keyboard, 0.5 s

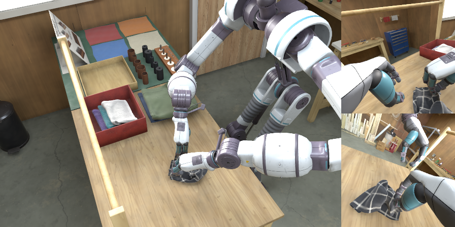R 12 1121 870, -2 100 -9, -14 -10 -99, 0, tips 23 52 154, 31 69 155, 5 61 154. L 25 1036 721, -14 94 33, 98 10 15, 33, tips 21 -31 153, 30 -85 155, 6 -85 154. Base. Camera 1221, -3 71 71, 100 4 0

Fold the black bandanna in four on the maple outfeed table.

R> a6 r72 w2 k6 e2 j1 L> x1
